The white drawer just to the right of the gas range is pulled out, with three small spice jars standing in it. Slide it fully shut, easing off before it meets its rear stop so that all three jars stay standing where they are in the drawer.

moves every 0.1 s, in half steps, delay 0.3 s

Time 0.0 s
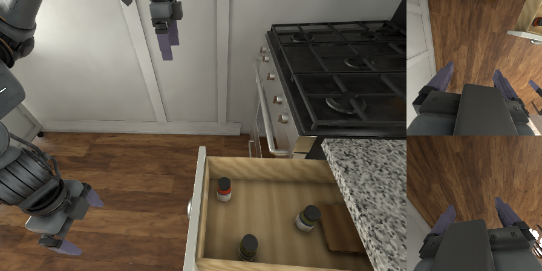C546 R423615291500600500489500401094e369523246 L471563399500600500490500401095e397503417

hold
R500502502502504496500
R498506504507510490500
R496512506513516483500
R495516510520524475500
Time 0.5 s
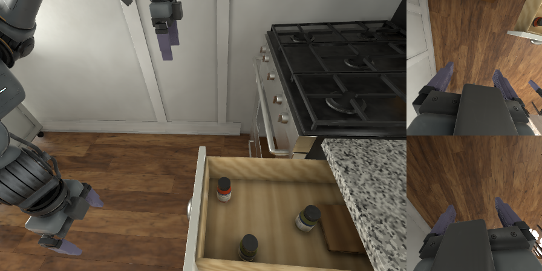C546 R423615291501600501488501401094e369523245 L471563399500600500490500401095e397503417

R495520510524530470500e435566435
R495520510527532464500
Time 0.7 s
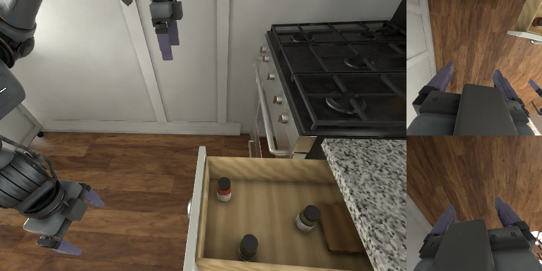C546 R423617292508600505482506402094e365526241 L471563399500600500490500401095e397503418

R493520510527534462500
R493520510529536464500
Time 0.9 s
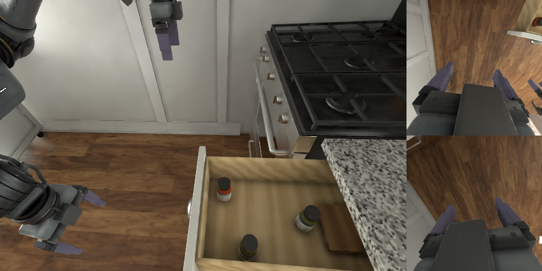C546 R422620293524596514470521407094e358532234 L471563399500600500490500401095e397503418

R495520510529536464500
R495518510529534462500
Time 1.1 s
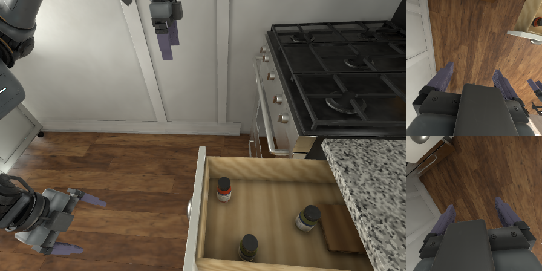C546 R421621294536592518464531412094e349540228 L471563399500600500490500401095e397503418

R493516508527532464500
R492516505525532466500
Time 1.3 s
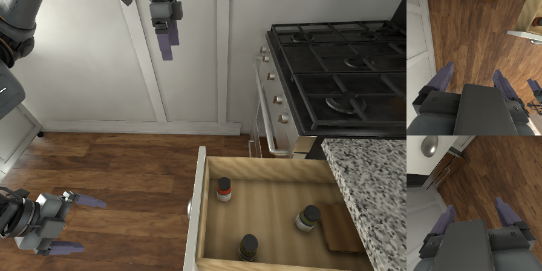C546 R421624295554581522457550424094e340546224 L471563399500600500490500401095e397503418

R494514506525530468500
R494512504520526471500e466538499
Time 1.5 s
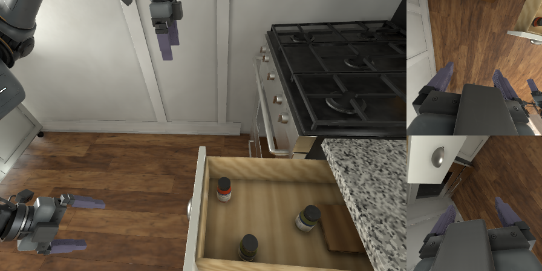C546 R420625296567571522456562436094e331552222 L471563399500600500490500401095e397503418

R496510500518522475500e488540503
R496510502518520475500e512540505
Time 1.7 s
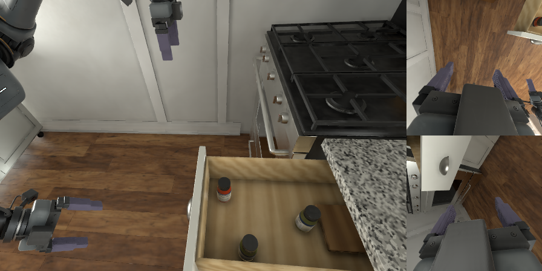C546 R419627297577560520457573447094e326557221 L471563399500600500490500401095e397503418

R496510502518522475500e531548508
R496510502518522475500e543566515
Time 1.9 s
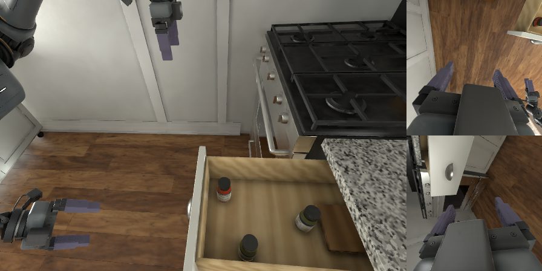C546 R419628297582554518458578453094e324561221 L471563399500600500490500401095e398504417

R494510502518522473500e548584526
R494512502518526471500e549606538
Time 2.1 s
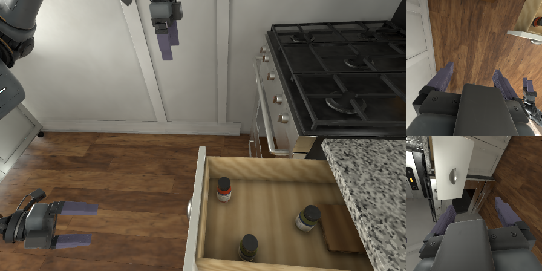C546 R418629297588546514462584462094e327566222 L471563399500600500490500401095e398504417

R492512501523530468500e542622553
R492512503520528469500e508618553
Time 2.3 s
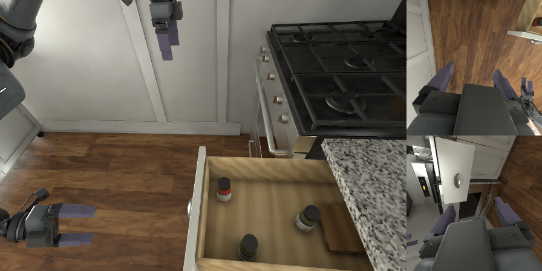C546 R417630296593537509467590471094e332574224 L471563399500600500490500401095e398504417

R492508503516522477500e466602546
R494508502511518481500e445588542
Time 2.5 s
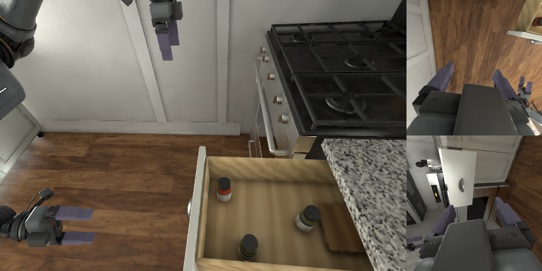C546 R416631296597526501475595483094e336587229 L471563399500600500490500401095e398504417

R494508500511516481500e443574542
R492506501511514483500e449562542
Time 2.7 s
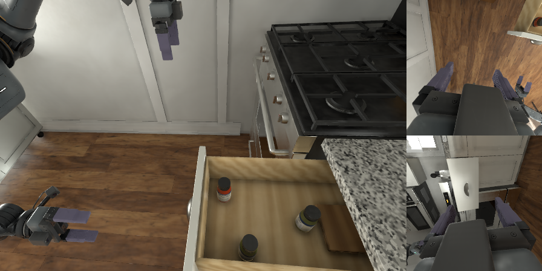C546 R415632296598517494482598491094e332598234 L471563399500600500490500401095e398504417

R492506499509512487500e459548537
R496504500505508492500e478528522
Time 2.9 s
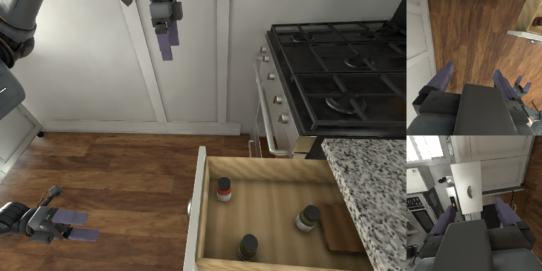C546 R414633296599509487490599497094e326606238 L471563399500600500490500401095e398504417

hold
hold
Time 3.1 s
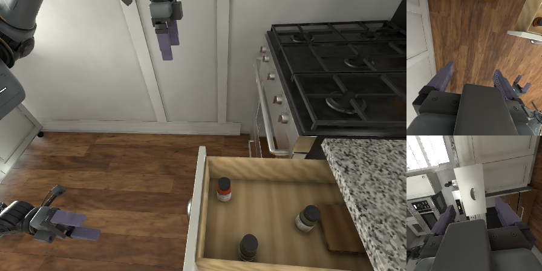C546 R414634296598506484494600500094e321611242 L471563399500600500490500401095e398504417

hold
B502500500
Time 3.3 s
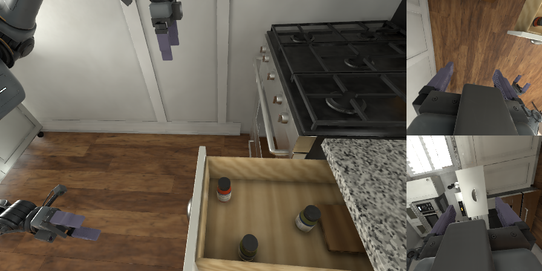C546 R414634296598505482495600501094e320612244 L471563399500600500490500401095e398504417

B509502502
B522504505
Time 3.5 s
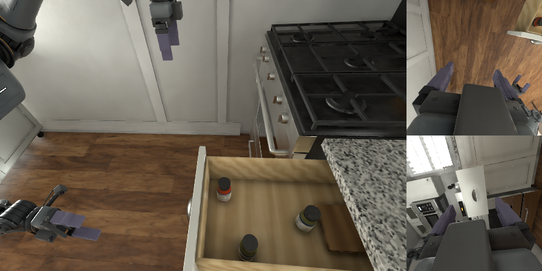C546 R414634296598505482495600500094e321612244 L471563399500600500490500401095e398504417

B535506507
B546508509
